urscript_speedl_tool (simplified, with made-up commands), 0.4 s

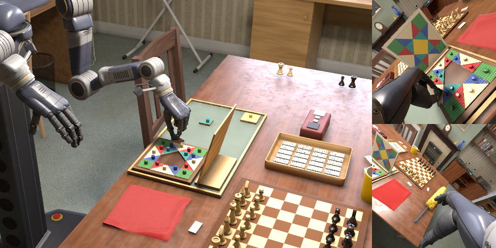R -294 662 1070, 0 100 0, 97 0 -25, 96, tips 15 -12 123, 21 106 124, 4 106 125, -13 107 122, -28 104 102. L -18 952 1547, 0 100 0, -80 0 60, 1, tips 15 -35 125, 16 -57 126, 6 -44 65, -10 -41 58, -21 -40 53. Base. Camera 1024, 1 51 86, 100 -2 0

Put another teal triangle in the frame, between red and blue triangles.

right: speedl(in_tool([0.000, 0.000, 0.000, 0.00, 0.00, 0.00]), a=5)
right: rq_move(0)
right: set_thumb([0.000, 0.000, 0.000])
right: set_index([0.000, 0.000, 0.000])
right: set_middle([0.000, 0.000, 0.000])
right: set_ring([0.000, 0.000, 0.000])
right: set_little([0.000, 0.000, 0.000])
left: speedl(in_tool([0.149, -0.034, 0.000, 0.01, 0.01, 0.69]), a=5)
left: rq_move(255)
left: set_thumb([0.000, 0.000, 0.000])
left: set_index([0.000, 0.000, 0.000])
left: set_middle([0.000, 0.000, 0.000])
left: set_ring([0.000, 0.000, 0.000])
left: set_little([0.000, 0.000, 0.000])
set_base([0.000, 0.000, 0.000])
